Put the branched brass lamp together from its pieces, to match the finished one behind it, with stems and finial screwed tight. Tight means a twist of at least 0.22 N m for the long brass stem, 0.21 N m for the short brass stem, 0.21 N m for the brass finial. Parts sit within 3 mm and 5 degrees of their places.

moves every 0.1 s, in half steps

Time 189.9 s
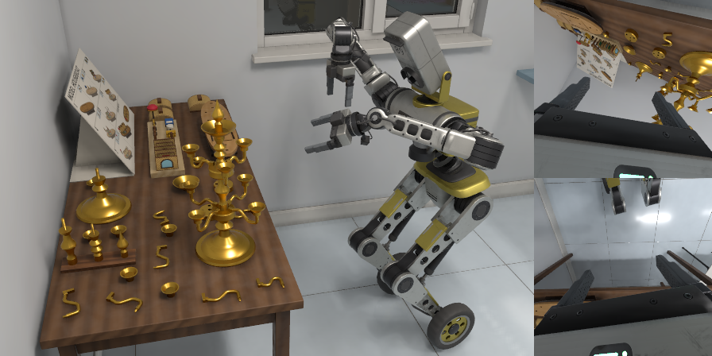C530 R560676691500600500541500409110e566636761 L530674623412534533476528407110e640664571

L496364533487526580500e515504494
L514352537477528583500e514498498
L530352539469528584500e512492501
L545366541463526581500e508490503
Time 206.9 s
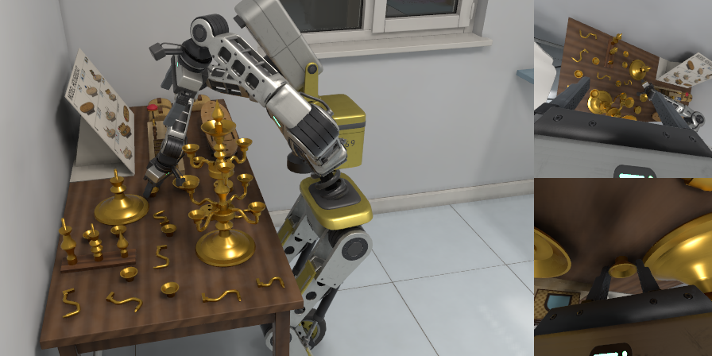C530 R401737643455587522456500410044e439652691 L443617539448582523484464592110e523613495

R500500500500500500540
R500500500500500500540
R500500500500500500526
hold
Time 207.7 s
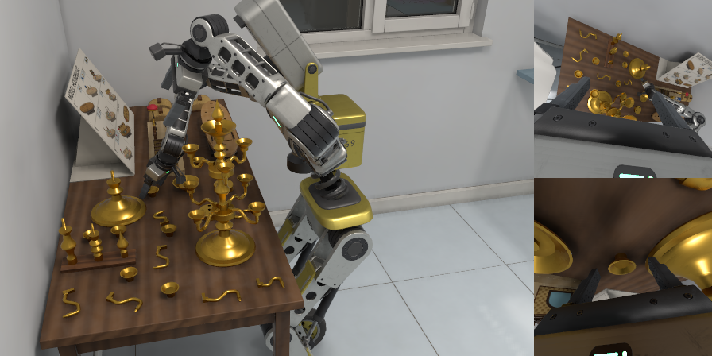C530 R402734642455587522456500410085e439651691 L443618539448582523484464592110e523613495

R523454489496504496500
R542448477485510490500
R565446465476516481500
R578454457471520475500e512480517
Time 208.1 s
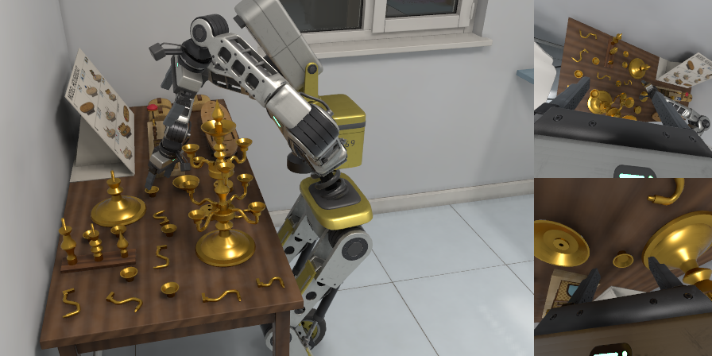C530 R411724637463592515450494414085e442646695 L443617539448582523484464592110e523613495

R584466455469524471500e509488513
R587478452468526467500e507498511
R589488452470526465500
R591500450474526465500
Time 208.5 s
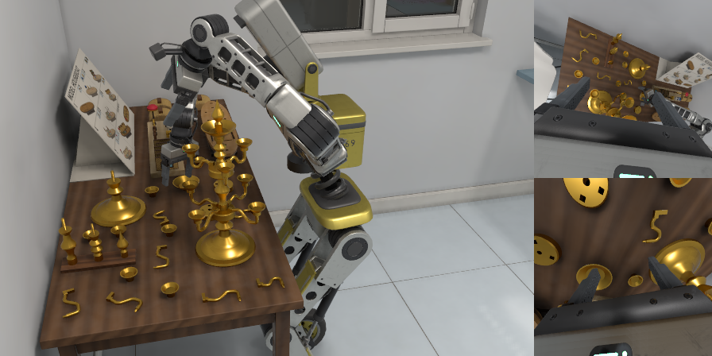C530 R427718629483599500435489424085e443645698 L443618539448582523484464592110e523613495

R591510450474526465500
R583522453478522466500
R574530460483520470500
R555536468487516477500
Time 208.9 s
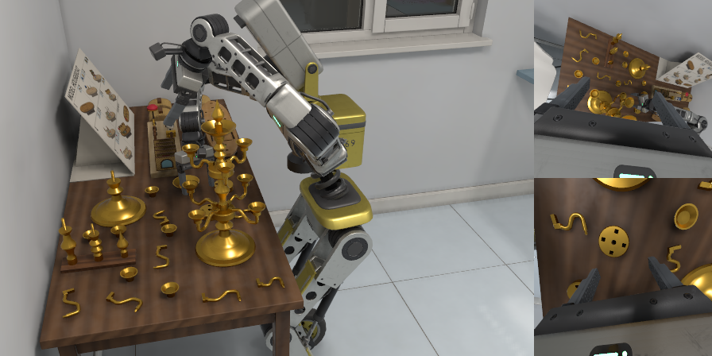C530 R447722618509598483420497440085e442651697 L443617539448582523484464592110e523613495

R534538480490510485500
R515530490495504492500e497516494
R506520495e495506494
Re500502498
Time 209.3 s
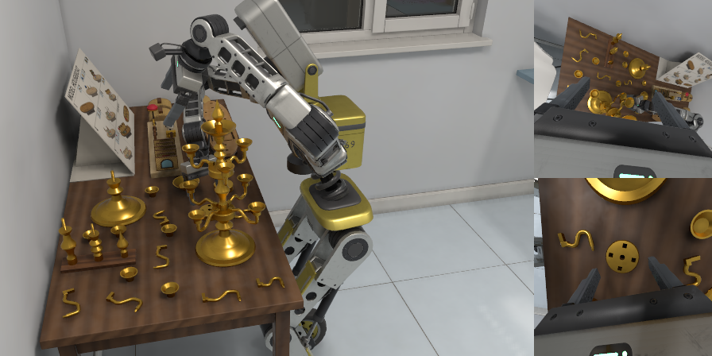C530 R452728615515597479417500444085e441655696 L443617539448582523484464592110e522613495

hold
hold
hold
hold
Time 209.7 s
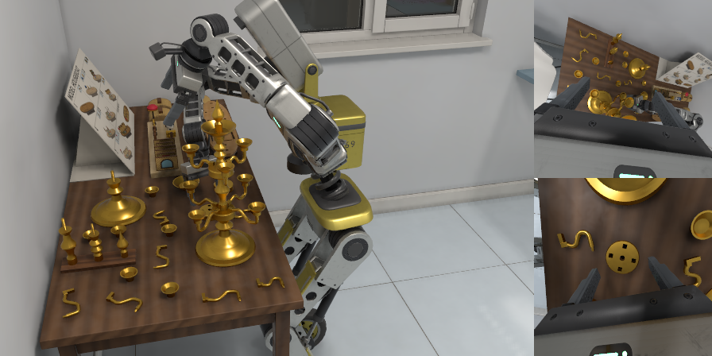C530 R452728615514597479417500444085e441655696 L443617539448582523484464592110e522613495

R500502500
hold
hold
R504512496
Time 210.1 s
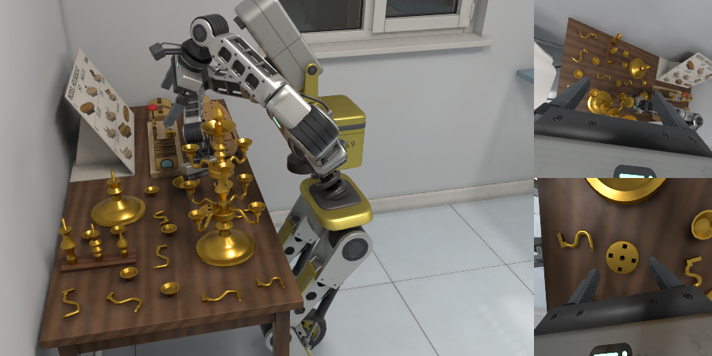C530 R452729615514597479417500444085e441655696 L443617539448582523484464592110e522613495

R507524491
R509534487
R507540487
R505536491
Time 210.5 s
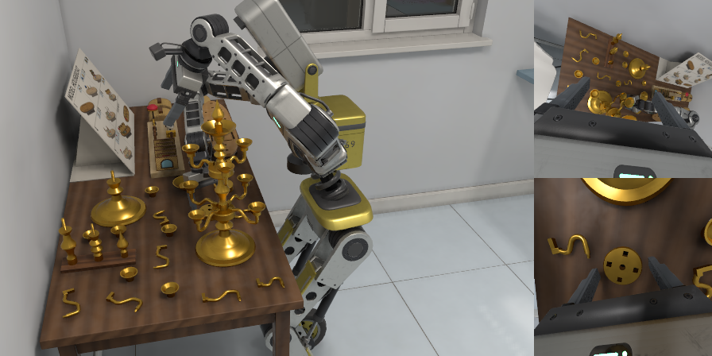C530 R453737612515597479417500444085e439659692 L443617539448582523484464592110e522613495

R504528496
R502514498
hold
R498500500
hold
R500500500500500500460
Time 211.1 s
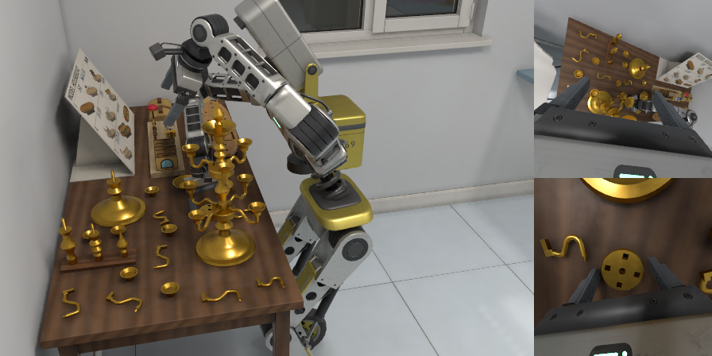C530 R454739612514597479417500444085e439661691 L443617539448582523484464592110e522613495

R500500500500500500460
R500500500500500500460
R500500500500500500490
R500500500500500500490
R500500500500500500490
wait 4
R498488500
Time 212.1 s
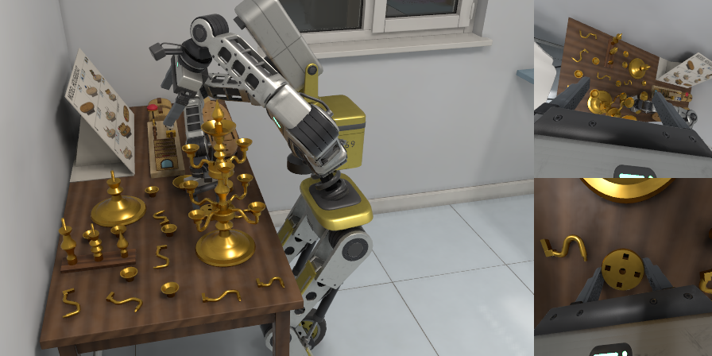C530 R454739612514597479417500444067e439661691 L443617539448582523484464592110e522613495

R496476502
R488460503498502500500e506474513
R479448508500504500500e506468519
R451440513500510500500e513466527
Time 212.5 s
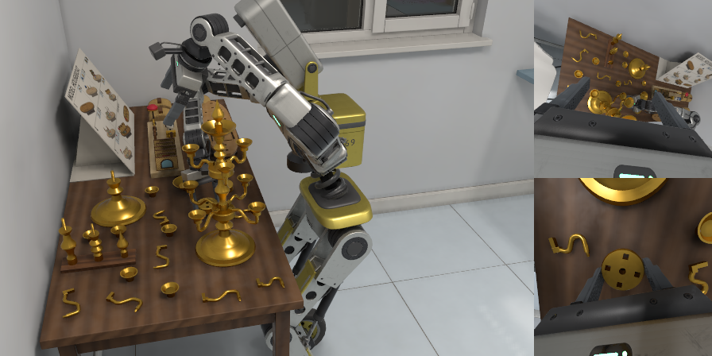C530 R451732613514597479416500445067e440657693 L443617539448582523484464592110e523613495

R430442518500516500500e515470529
R416446521500520500500e515474525
R412452520502522502500e510478517
R410456520502524502500e507484511
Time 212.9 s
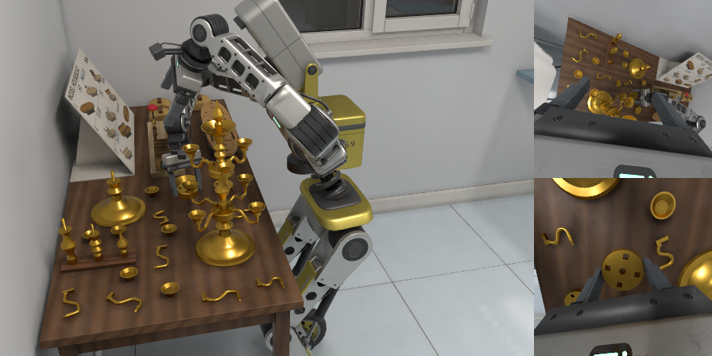C530 R434721617511597478410501457067e443652698 L443617539448582523484464592110e522613495

R408456520500524502500e505484506
R410458522500524500500e502486502
R408458520500526500500e497484492
R407460518500526502500
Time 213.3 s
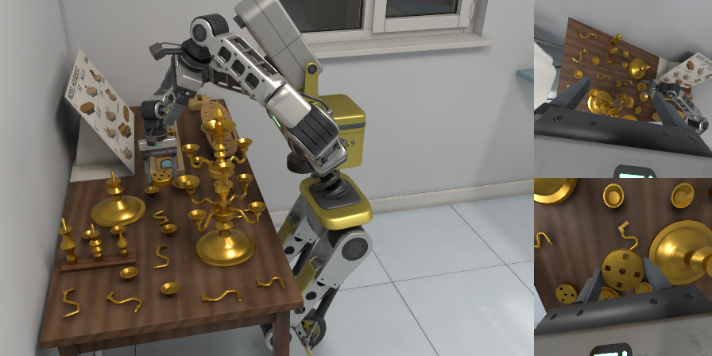C530 R415713621507597476403501475067e443649698 L443617539448582523484464592110e522613495

R408458520500526502500
R410456520500526502500
R410456520500524500500
R410460520498524500500
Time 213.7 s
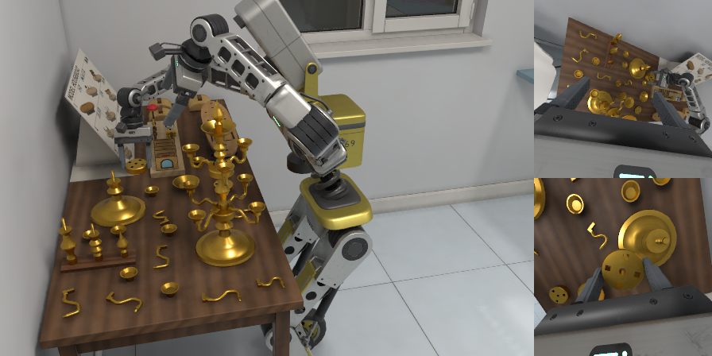C530 R395704626502597476400501493067e441647694 L443618539448582523484464592110e522613495

R410462520498524500500
R414464520500520502500
R419470517500516502500
R433484515498514502500
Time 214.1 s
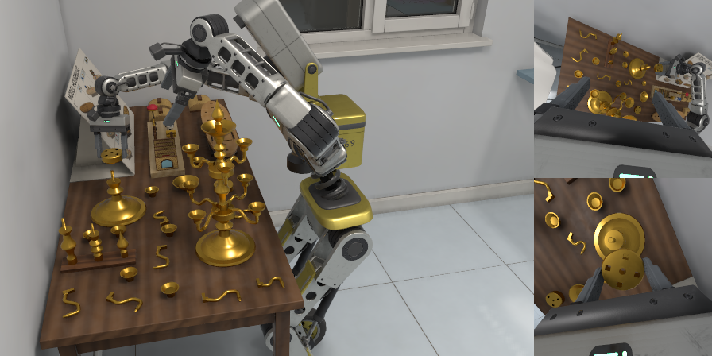C530 R376697630499597475400501509067e437646684 L443618539448582523484464592110e522613495

R449498512498510502500
R469504507
R486508504
hold
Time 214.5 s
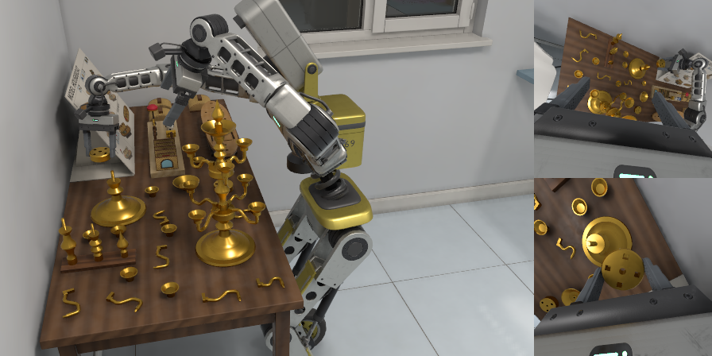C530 R369698632497597474401500513067e435647678 L443618539448582523484464592110e522613495

hold
hold
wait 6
R502496498
hold
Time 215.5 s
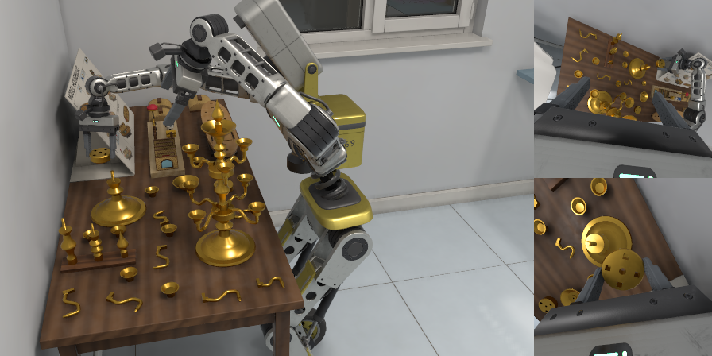C530 R369699631497597474401500513067e435647678 L443618539448582523484464592110e522613495

hold
hold
R517492494
R537486488
R555480484500502500500
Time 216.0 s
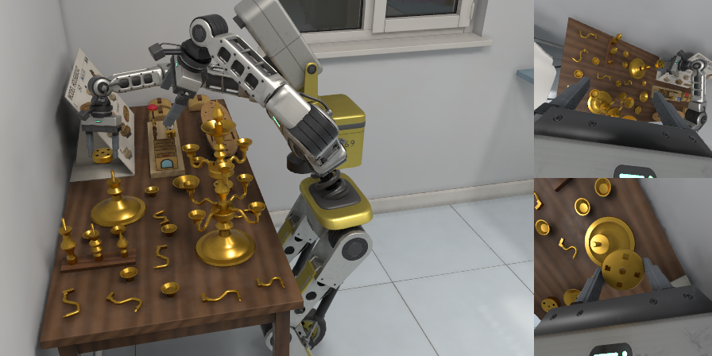C530 R371698630497597474401500513067e436646681 L443618539448582523484464592110e522613495

R563482483e517480544
R547498487e511488529
R523514493e504504514
R506514497e500506504
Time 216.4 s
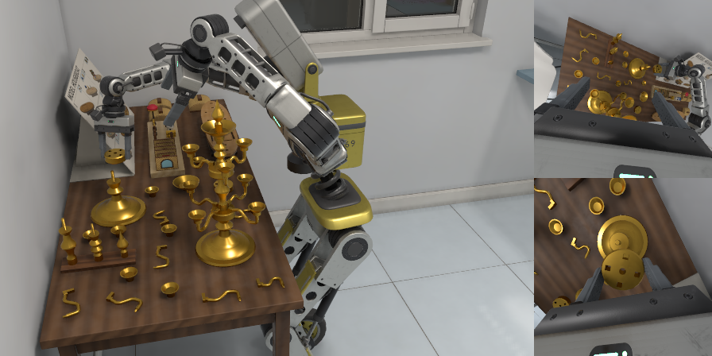C530 R382698627496597475401500514067e439645688 L443617539448582523484464592110e522613495

Re500500500
hold
hold
hold
hold
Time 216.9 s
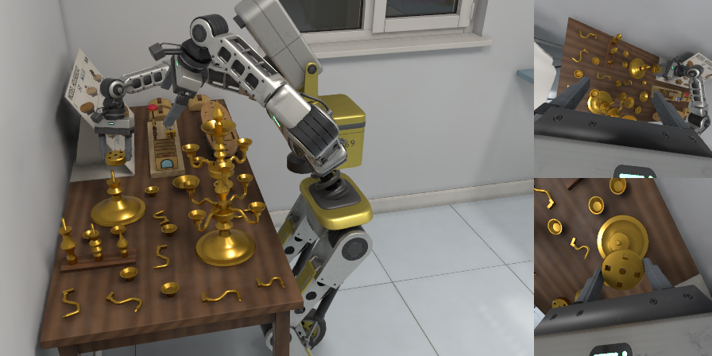C530 R382699627497597475401500514067e439645688 L443618539448582523484464592110e522613495

hold
R498498480
R496500462
R497502456
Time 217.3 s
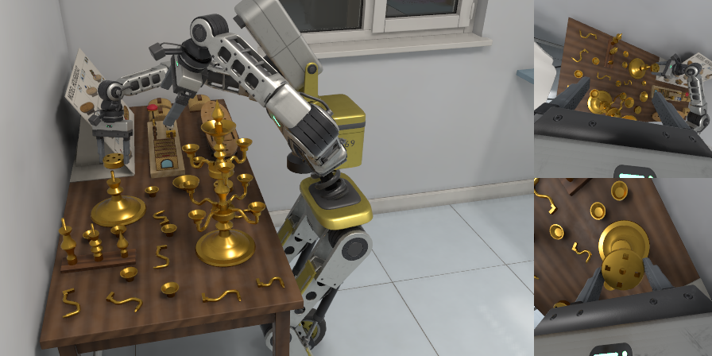C530 R381699622497597475401500514067e437645685 L443618539448582523484464592110e522613495

R496500462500500500500
R497500472
R498500478
R501504488
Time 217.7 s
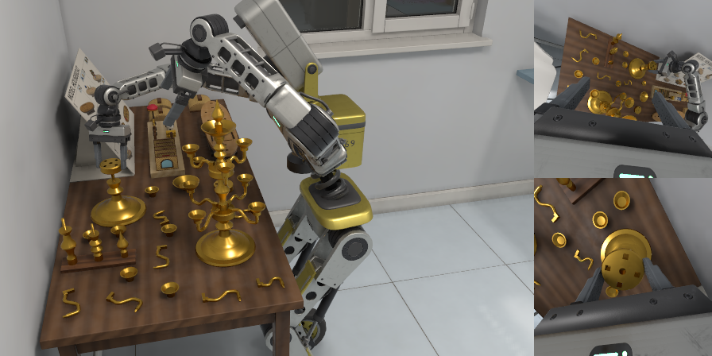C530 R380700617497597475401500514067e436646679 L443618539448582523484464592110e522613495

R500506496
R500508502
R500510502
hold
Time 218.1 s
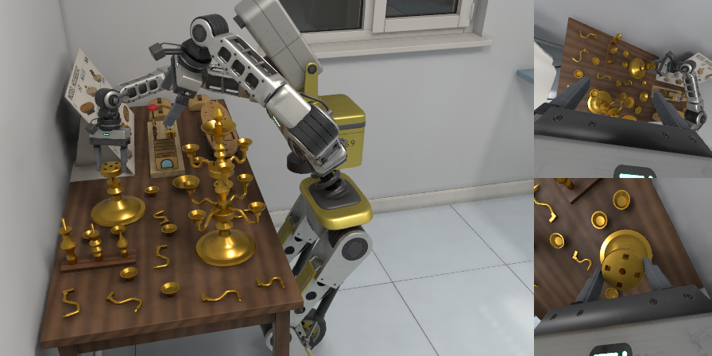C530 R380703616497597475401500514067e436647679 L443618539448582523484464592110e522613495

hold
hold
R500510500
R500526500
R502536500
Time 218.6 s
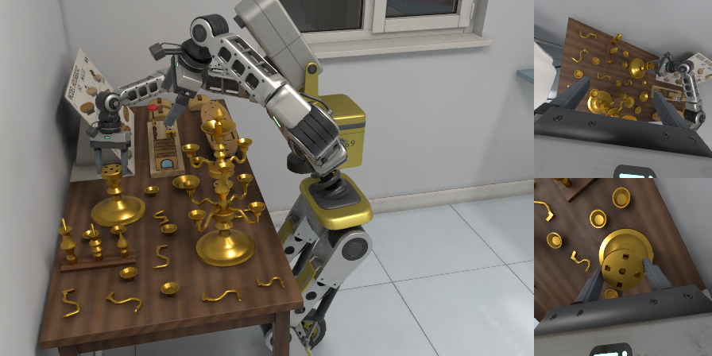C530 R380706616497597475401500514067e435649679 L443618539448582523484464592110e522613495

R502530500
R502516502
R500502500
hold
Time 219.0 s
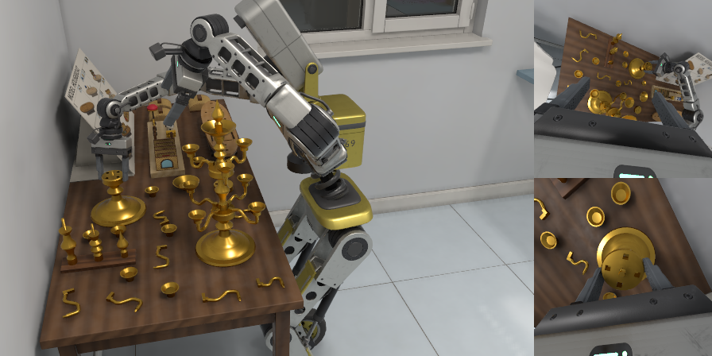C530 R380710616497597474401500514067e435650679 L443617539448582523484464592110e522613495

hold
R500504500500500498519 L500500500500500500460
L500500500500500500460
L500500500500500500460
L500500500500500500460
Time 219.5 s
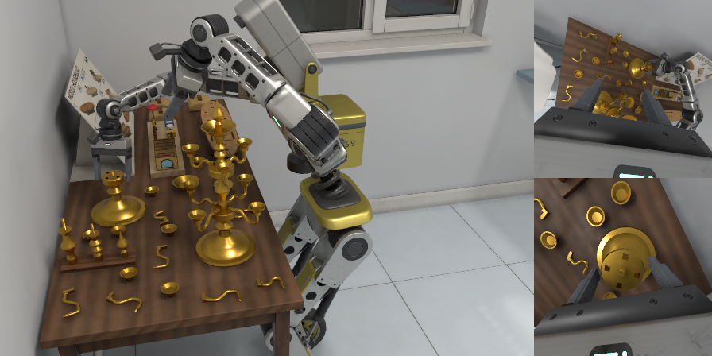C530 R380711616498597474401501514086e435651678 L443618539448582523484464592065e523613495

hold
hold
R500494502 L494512497
R500480502 L483532490498498500500
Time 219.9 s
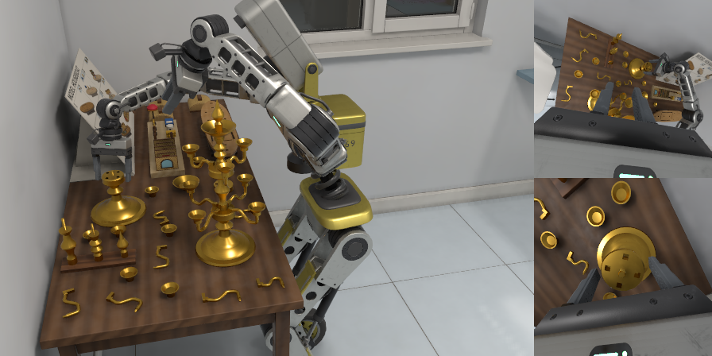C530 R380711616498597474401501514086e435651679 L443618539448582523484464592034e522614495

R502464504500498500500 L468558483496496500500
R506452503500492500500 L457580477494494501500
R516446502494478501500 L451592471492492501500
R530442497488456499500 L450596469490492503500
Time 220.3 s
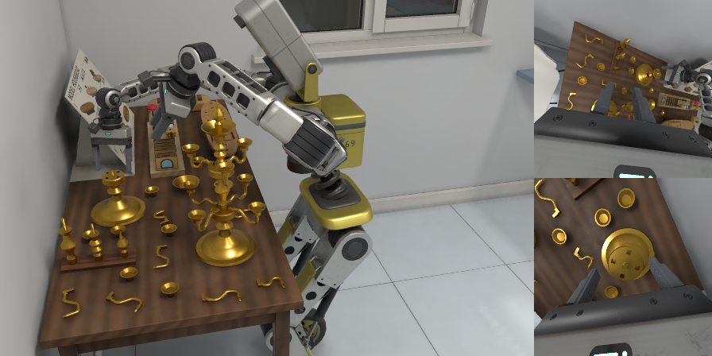C530 R382701617499596473400501506086e436647681 L434634534447583517480468592034e520619492

R541442491484440500500 L451596471488490503500e487520491
R545450489482434502500 L451594471488490503500e483514496
R547456487480436504500 L449594471488490503500e476516499
R547462487476438505500 L448596469488488501500e470518501
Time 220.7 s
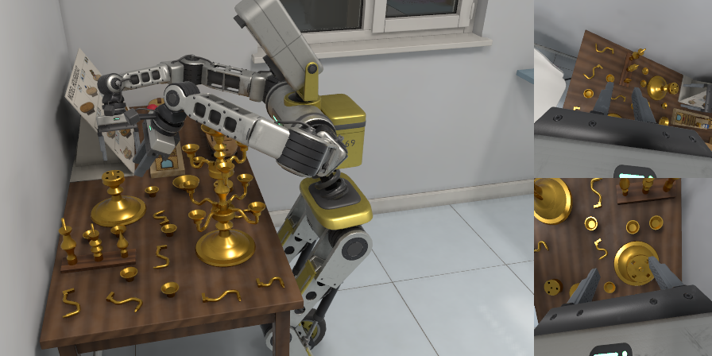C530 R390691615511593464406498466086e437646684 L425652528444583508475474593034e516623490

R547462487474438505500 L448594469488488501500e466516504
R547462489473438507500 L449592471488488503500e462516506
R545462489471440509500 L451594471486490504500e459518509
R545462489469442509500 L450594469486488504500e455520511
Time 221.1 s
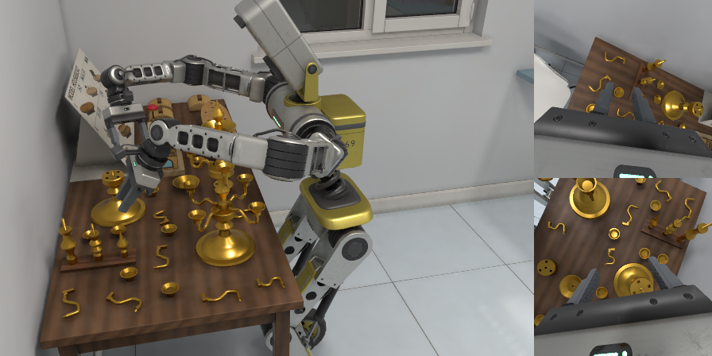C530 R402681612527585454435480426086e438648687 L412675521443582494467483593034e508627492

R547460487465444510500 L448594469488488503500e449522516
R549460487463446512500 L448594469489488505500
R551462486463448512500e503506510 L448592469487490506500
R552464482463452512500 L448592469488490503500e444552518
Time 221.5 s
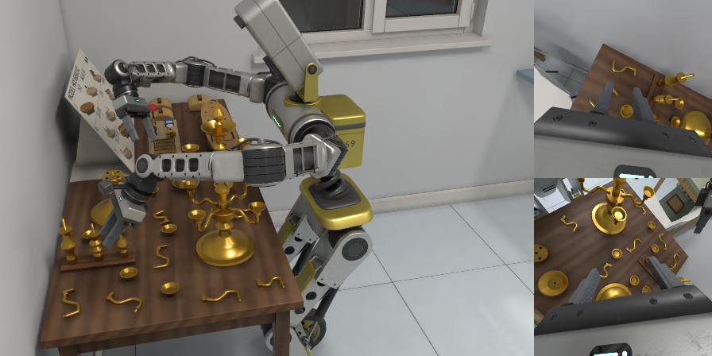C530 R412673609540574446471455416086e439650689 L401696514442579482459491591034e497633495

R548476481469464511500 L448592469488488503500e444560520
R538494480479476508500 L451594471488488503500e443558528
R525504485488486503500 L453590473490490505500e447556532
L455586475492492503500e455556533
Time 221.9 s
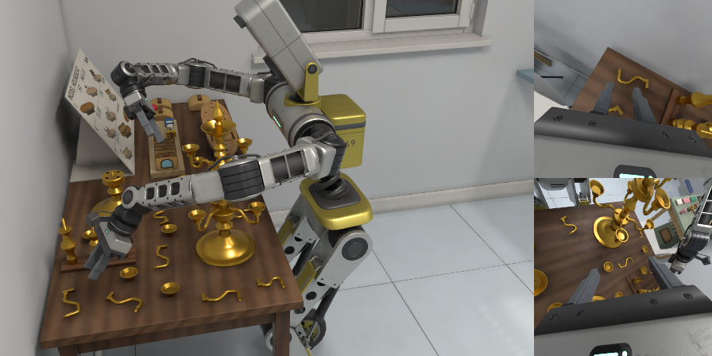C530 R420670605547567443491439421086e439652690 L391716508442577472453497588034e485645501

R502500498 L463574476492494503500e461550532
L470558483494496503500e471546527
L479542488496496502500e484542516
L487526493e495530509
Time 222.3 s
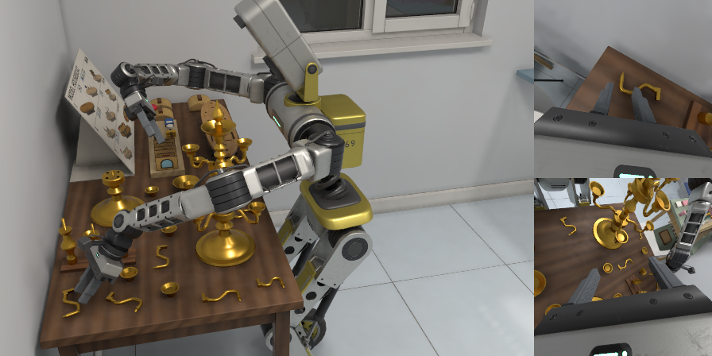C530 R421670605547567443491439421086e439653690 L385729505442575467450500587034e478656506

L496514496e500516502
L498504498e502506500
hold
hold
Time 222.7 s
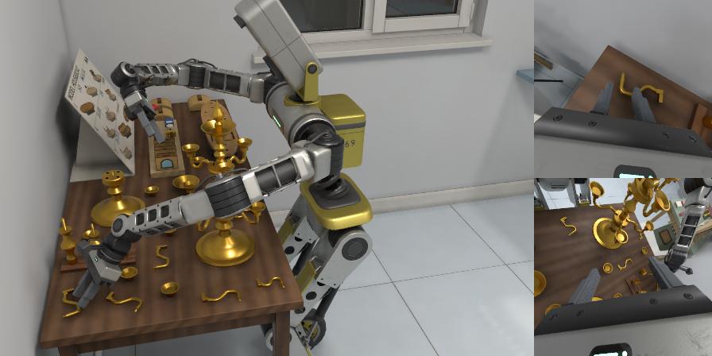C530 R421670605547567443491439421086e439652690 L384731504442574466449500586034e478658507

hold
hold
L489506493500500500488
L478514486
L470522483
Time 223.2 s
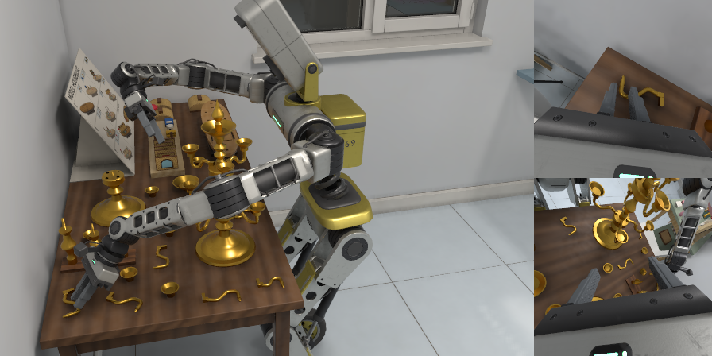C530 R421670605547567443491439421086e439652690 L382732503442574466449500586022e477660508

L470526483
L479526488
L489522493
L496512496
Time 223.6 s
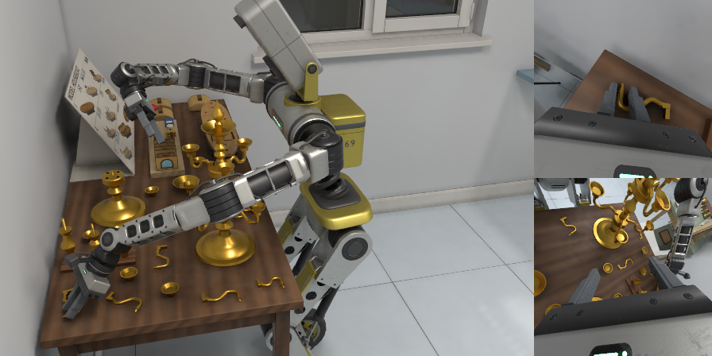C530 R421670605547567443491439421086e439652690 L377738500443575466449500586022e474666514

hold
hold
hold
L500500500500500500479
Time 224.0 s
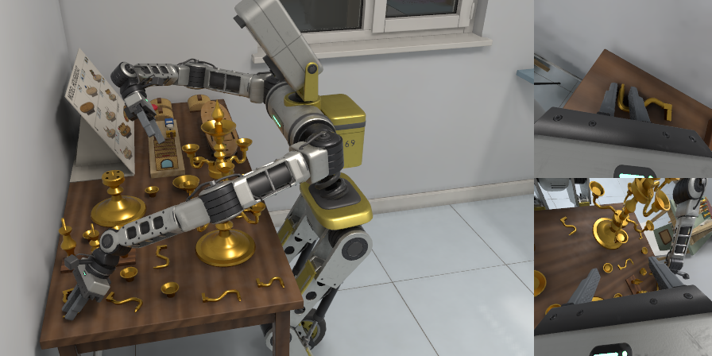C530 R421670605547567443491439421086e439652690 L377738500442574466449500586022e473667514

hold
hold
hold
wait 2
R500500500500500500460 L504488502
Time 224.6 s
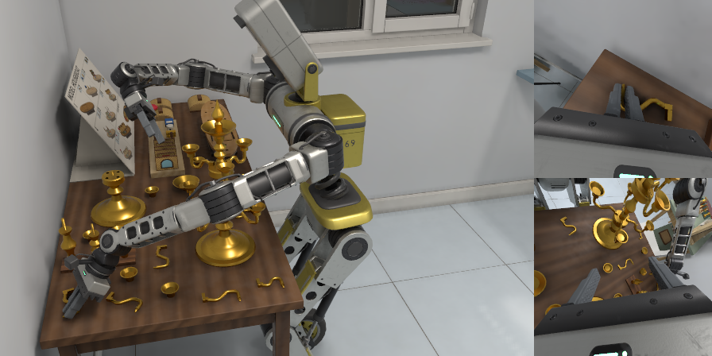C530 R421670605547567443491439421086e439652690 L377738500442575466449500586009e473667514

R500500500500500500460 L509476505
R500500500500500500460 L513460511502506502500
R500500500500500500472 L520452520508514501500
L530436533514526502500
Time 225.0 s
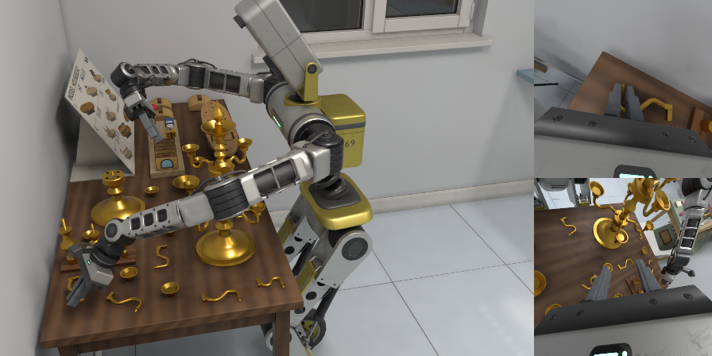C530 R420671605547567443491439421046e439652690 L380730503440575473456496590009e477660508

L539424546519532504500
L544420556521536506500e564448441
L545420561521540506500
L545422563521542508500
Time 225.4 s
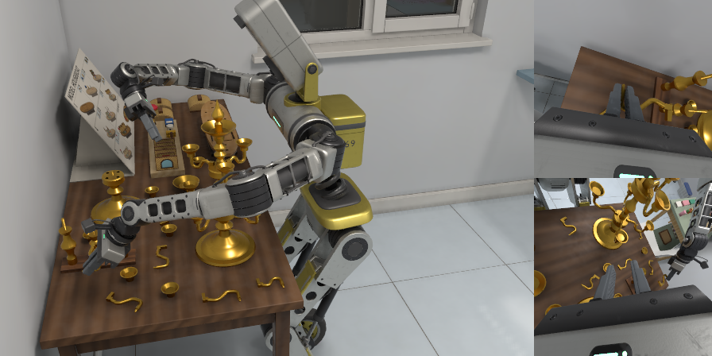C530 R420671605548567443491439421028e439653690 L390713515433574501482482597009e490650495

L543424566523544510500
L542428570523544512500
L538428572524542514500
L534430575524542514500
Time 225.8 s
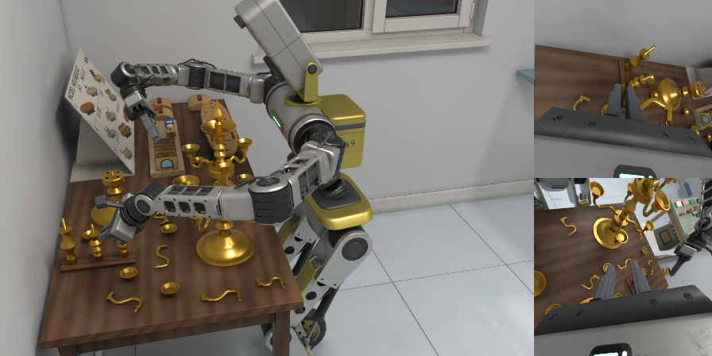C530 R421670605547567443491439421028e439653690 L399697530432565534514466593009e502649488

L533434577524542515500
L527440582524542517500
L522444586524540517500
L516450591526538517500
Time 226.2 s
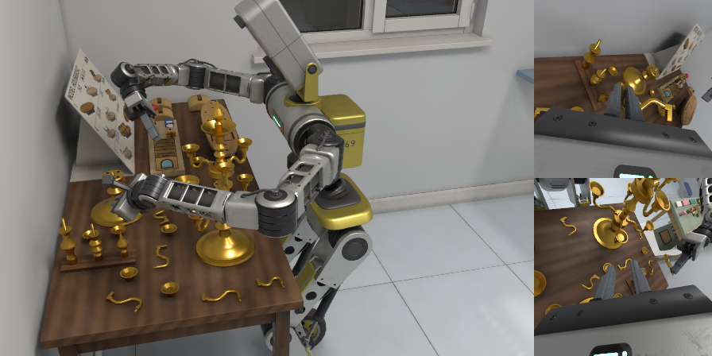C530 R421670605547567443491439421028e439653690 L404685548440549563545455577009e505655486

L513458597526538519500
L507470600526536521500
L501480604526536521500
L499494605526534521500
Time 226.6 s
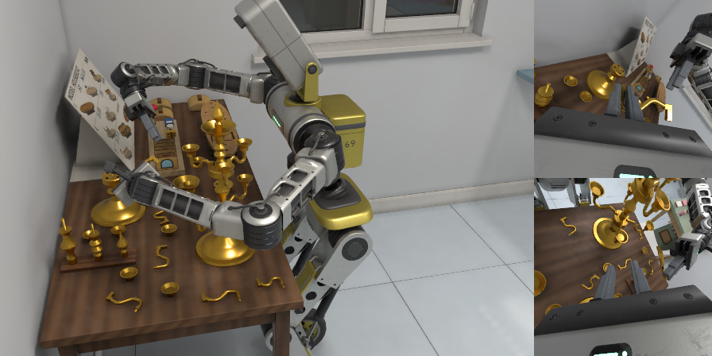C530 R421670605547567443491439421028e439653690 L405679570455526585570451552009e497667491

L501506604526532521500
L503516596524526519500
L504518588520522518500
L506514572516518514500e471544549
